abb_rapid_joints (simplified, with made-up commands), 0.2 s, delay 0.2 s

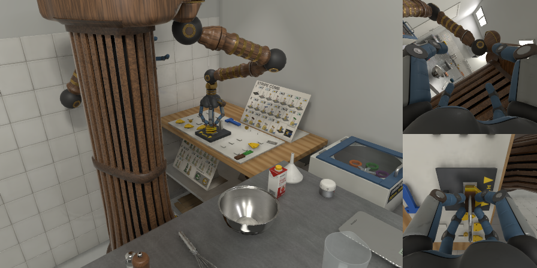R joints 48 72 -124 122 55 -73 -30, 456 -142 962, 0 0 -100, -42 91 0, 37, tips 0 -28 178, 29 0 179, 1 28 178, -27 -1 178. L joints -49 -36 51 141 136 -82 130, 258 93 1388, -25 -92 30, 38 19 90, 138, tips 0 79 179, 78 0 179, 0 -79 179, -78 0 179. Torso joints 572. Base. Camera -1034 -995 1714, 76 48 -44, 52 -85 -2
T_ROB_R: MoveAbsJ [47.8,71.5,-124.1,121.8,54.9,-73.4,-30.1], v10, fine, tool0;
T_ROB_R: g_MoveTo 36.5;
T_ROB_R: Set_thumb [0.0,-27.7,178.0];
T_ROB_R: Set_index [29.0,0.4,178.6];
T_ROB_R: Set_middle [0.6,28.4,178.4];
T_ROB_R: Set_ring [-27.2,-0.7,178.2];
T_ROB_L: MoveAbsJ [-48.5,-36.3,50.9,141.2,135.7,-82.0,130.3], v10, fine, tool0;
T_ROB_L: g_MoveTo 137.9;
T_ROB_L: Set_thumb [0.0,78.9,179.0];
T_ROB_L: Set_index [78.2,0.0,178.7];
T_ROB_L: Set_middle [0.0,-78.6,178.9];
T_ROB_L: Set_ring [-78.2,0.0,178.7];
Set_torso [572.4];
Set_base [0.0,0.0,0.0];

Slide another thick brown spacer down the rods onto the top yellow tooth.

T_ROB_R: MoveAbsJ [47.8,70.8,-124.9,121.0,53.8,-72.9,-30.1], v20, fine, tool0;
T_ROB_R: g_MoveTo 38.6;
T_ROB_R: Set_thumb [0.0,-28.8,178.2];
T_ROB_R: Set_index [31.0,0.7,178.7];
T_ROB_R: Set_middle [0.6,29.4,178.4];
T_ROB_R: Set_ring [-28.4,-0.7,178.5];
T_ROB_L: g_MoveTo 138.2;
T_ROB_L: Set_thumb [0.0,78.6,179.0];
T_ROB_L: Set_index [78.6,0.0,178.7];
T_ROB_L: Set_middle [0.0,-78.5,178.7];
T_ROB_L: Set_ring [-78.6,0.0,178.7];
Set_base [0.0,0.1,0.0];
